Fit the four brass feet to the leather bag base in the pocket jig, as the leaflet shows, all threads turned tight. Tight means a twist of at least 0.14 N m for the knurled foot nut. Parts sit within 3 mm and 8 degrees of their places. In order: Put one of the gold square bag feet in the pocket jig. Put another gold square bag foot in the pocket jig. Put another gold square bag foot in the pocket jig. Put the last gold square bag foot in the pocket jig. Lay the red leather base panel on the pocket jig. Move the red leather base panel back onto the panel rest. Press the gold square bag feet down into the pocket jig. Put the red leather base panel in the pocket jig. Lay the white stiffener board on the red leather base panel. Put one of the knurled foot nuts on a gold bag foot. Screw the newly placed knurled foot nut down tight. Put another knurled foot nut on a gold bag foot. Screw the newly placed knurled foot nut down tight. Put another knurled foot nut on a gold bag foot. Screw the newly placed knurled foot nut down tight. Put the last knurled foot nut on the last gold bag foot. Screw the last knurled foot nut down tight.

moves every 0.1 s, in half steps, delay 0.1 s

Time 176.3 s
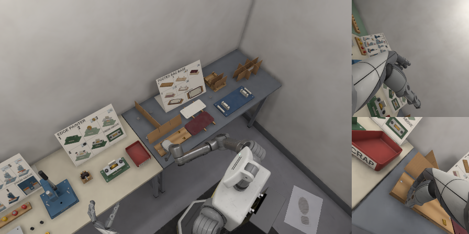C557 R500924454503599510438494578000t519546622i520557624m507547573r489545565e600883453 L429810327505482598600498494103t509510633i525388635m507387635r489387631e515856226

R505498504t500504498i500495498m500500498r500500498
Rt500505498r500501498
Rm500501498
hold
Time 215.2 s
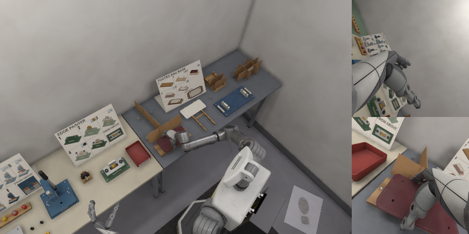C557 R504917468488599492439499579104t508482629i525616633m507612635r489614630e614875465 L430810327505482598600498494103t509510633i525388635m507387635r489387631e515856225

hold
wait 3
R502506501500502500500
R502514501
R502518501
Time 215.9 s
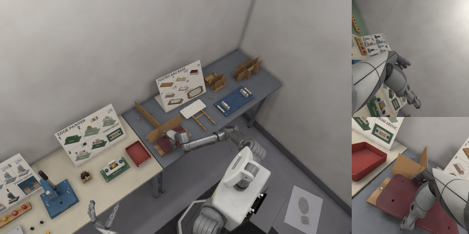C557 R504918468488599492440499580104t508482629i525616633m507612635r489614630e614875465 L429810327505482598600498494103t509510633i525388635m507387635r489387631e515856225

R503514503501500498500
R504506501
R502500501
hold
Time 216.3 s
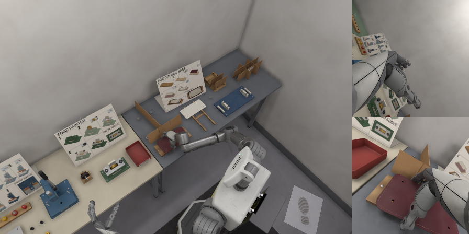C557 R504921468488599492440499580104t508482629i525616633m507612635r489614630e614876464 L429810327505482598600498494103t509510633i525388635m507387635r489387631e515856225

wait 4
R504500501
R504502499499500502500
R504504499
R502504501
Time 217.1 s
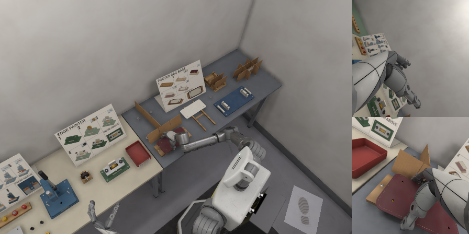C557 R504922468488599492440499580104t508482629i525616633m507612635r489614630e614877464 L429810327505482598600498494103t509510633i525388635m507387635r489387631e515856225

R502504501
R502504501
hold
hold
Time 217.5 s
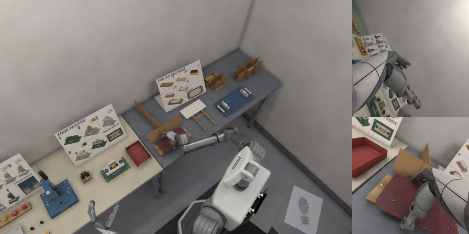C557 R504923468488599492440499580104t508482629i525616633m507612635r489614630e615877463 L429810327505482598600498494103t509510633i525388635m507387635r489387631e515856225

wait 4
R503502499
R502506501
R502508501
R503508499
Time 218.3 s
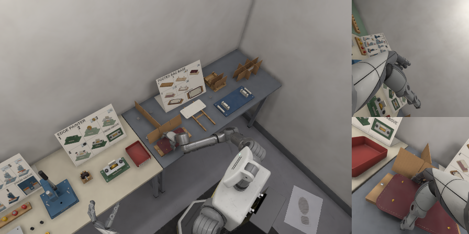C557 R504924469488599492440499580104t508482629i525616633m507612635r489614630e614877463 L429810327505482598600498494103t509510633i525388635m507387635r489387631e515856225

R504508499
R504506501
hold
R502500501
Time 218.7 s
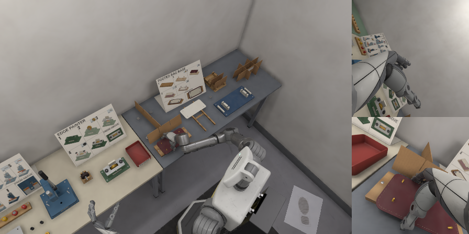C557 R504926468488599492440499580104t508482629i525616633m507612635r489614630e615878462 L429810327505482598600498494103t509510633i525388635m507387635r489387631e515856225

hold
hold
Rt500501500i500503499m500506499r499506498
Rr498506498
Ri500502499m499506499r498506498
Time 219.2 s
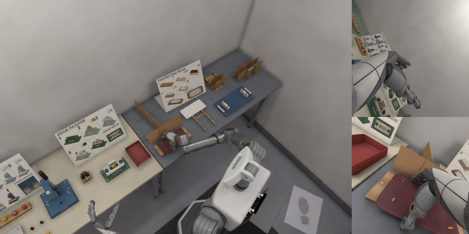C557 R504926468488599492440499580104t508482629i525619632m507615635r488617629e615878462 L429810327505482598600498494103t509510633i525388635m507387635r489387631e515856225

Ri501502499m499506499r499506498
Rm500504499r500504499
hold
Rm501501500
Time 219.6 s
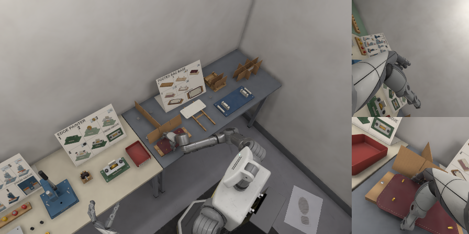C557 R504926468488599492440499580104t508482629i525619632m506621633r487624627e615878462 L429810327505482598600498494103t509510633i525388635m507387635r489387631e515856225

Ri500503499
hold
Rm500501501
Rt500500501i500502499
Ri500502499
hold
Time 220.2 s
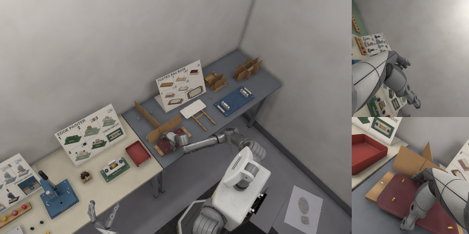C557 R504926468488599492440499580104t508482629i525622631m507623634r487624627e615878462 L429810327505482598600498494103t509510633i525388635m507387635r489387631e515856225

R505500498t500501500
R506498496
R505490498
R503478499i500498501e496490511
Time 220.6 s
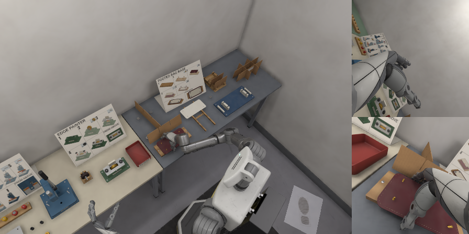C557 R504926468488599492440499580104t508482629i526624630m507623634r487624627e615878462 L429810327505482598600498494103t509510633i525388635m507387635r489387631e515856225

R502464501m499501500r500501500
R505452504
R516438516
R527428531500502500500
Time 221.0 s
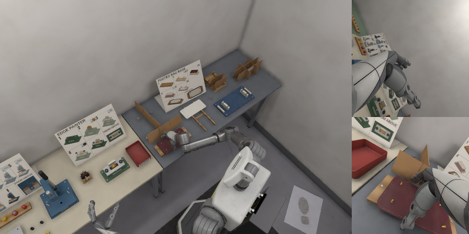C557 R505919468488599492440499580104t508482629i525622631m506624634r487624627e615876465 L429810327505482598600498494103t509510633i525388635m507387635r489387631e515856225

R542432551e533458539
R551442567e546450544
R554448576501500498500e553448542
R552452580e551448537
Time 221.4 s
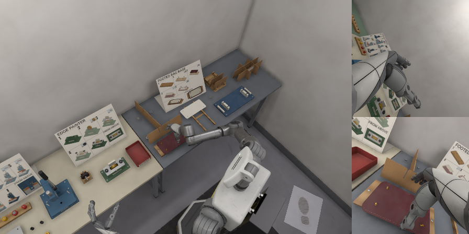C557 R511907476487599493440498580104t508482629i525622631m506624634r487625627e622868472 L429810327505482598600498494103t509510633i525388635m507387635r489387631e515855225

R549458585e550448532
R547468591e548450527
R543482596e543454522
R540494597
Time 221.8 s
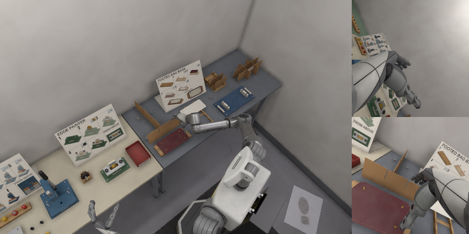C557 R522898493488599493440499580104t508482629i525622631m506624634r487625627e634857479 L430810327505482598600498494103t509510633i525388635m507387635r489387631e515855225

R540508597502498501500
R541518595
R544526592
R545534588503500499500
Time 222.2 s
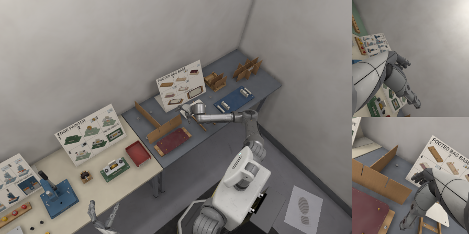C557 R532898515488599493439499579104t508482629i525622631m506624634r487625627e641850481 L430810328505483598600498494103t509510633i525388635m507387635r489387631e515855225

R547542584
R547544582
R545542577502500501500
R541538570e499494504
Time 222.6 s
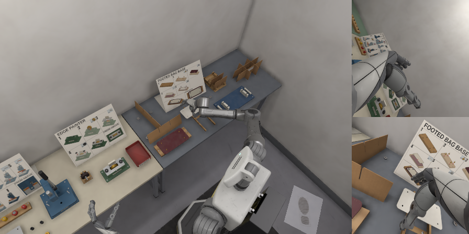C557 R542907534489599493439499579104t508482629i525622631m506624634r487625627e645848481 L430810328505483598600498494103t509510633i525388635m507387635r489387631e515855225

R535534557
R526530545
R517528529
R510526514
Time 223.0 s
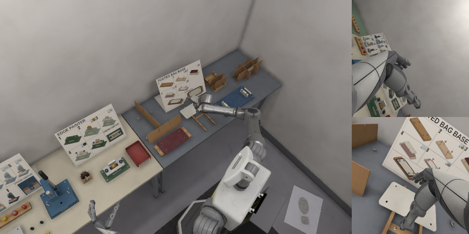C557 R550915546489599493439499579104t508482629i525622631m506624634r487625627e644847482 L430809328505483598600498494103t509510633i525388635m507387635r489387631e515856225

R505516504
hold
hold
hold
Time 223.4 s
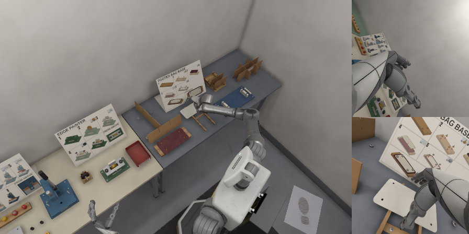C557 R551918549489599494439498579104t508482629i525622631m506624634r487625627e643848481 L430809328505483598600498494103t509510633i525388635m507387635r489387631e515856225

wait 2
Rt500501501i500499501
Rt500503502i500496502m500497500r501498501
Rt501506503i500492503m500493501r501494502
Rt501508503i499493503m501490501r501491503
Rt501507503r501491503
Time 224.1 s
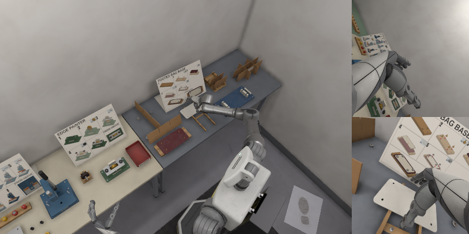C557 R551918549489599494439498579104t508485631i525617633m506621634r488622628e643849481 L430809328505483598600498494103t509510633i525388635m507387635r489387631e515856225

hold
Rt500501500
Rt500499500m500499500
R501500498
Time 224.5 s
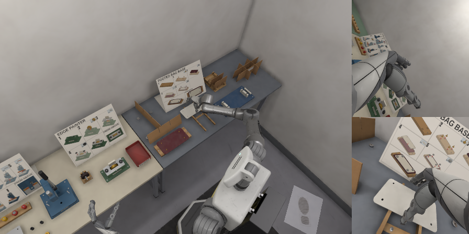C557 R551918549489599494439498579104t509492633i524613635m507613635r488614631e643849481 L430809328505483598600498494103t509510633i525388635m507387635r489387631e515856225

R499512497
R498524495
R498526495
R501522498
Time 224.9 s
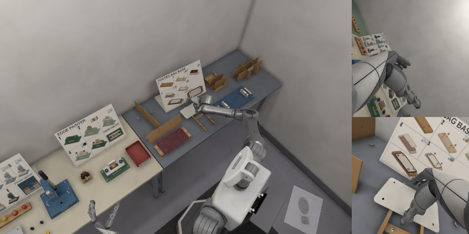C557 R551921548489599494439498579104t509490633i524613635m507613635r488613631e642850481 L430809328505483598600498494103t509510633i525388635m507387635r489387631e515856225

R503516499
R501512498
hold
hold
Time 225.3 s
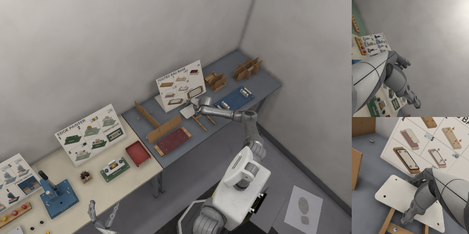C557 R551925548489599494439498579104t509490633i524613635m507613635r488613631e640853480 L430809328505483598600498494103t509510633i525388635m507387635r489387631e515856225

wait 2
R503498499t501504501i500497501m500498500r500498500
Rt501507501i500494501m500495500r500495500
Rm500495500r500495500
Rt501504500i500496500m500495500r500495500
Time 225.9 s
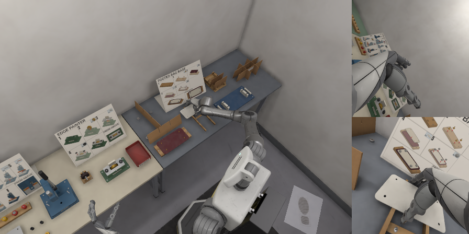C557 R551925548489599494439498579100t509494634i524609636m507611635r489611631e640853480 L430809328505483598600498494103t509510633i525388635m507387635r489387631e515856225

Rt500499500i500497500m500495500r500495500
Ri500501500m500495500r500495500
Rt500502500i500501500m499500500r500495500
Rt501509501i500498500m500501500
